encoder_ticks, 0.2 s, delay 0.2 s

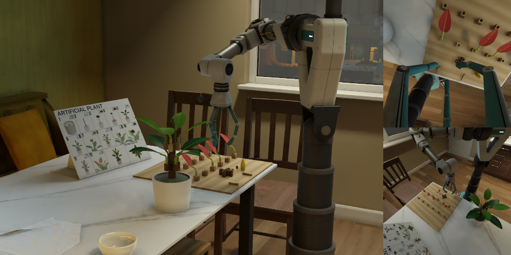R joints 67 90 -92 130 -107 71 -1, 273 -340 166, 0 0 -100, -72 -69 0, 54, tips 0 -34 199, 29 17 199, -29 17 199. Torso joints 460. Base. Camera 656 1736 698, -13 -97 -22, -99 13 1
2812,3069,996,3523,826,2852,2040,54,0,-34,199,29,17,199,-29,17,199,460,0,0,2048

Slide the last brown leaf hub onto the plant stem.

2711,3090,922,3451,737,2692,2042,54,0,-34,199,29,17,199,-29,17,199,460,0,0,2048
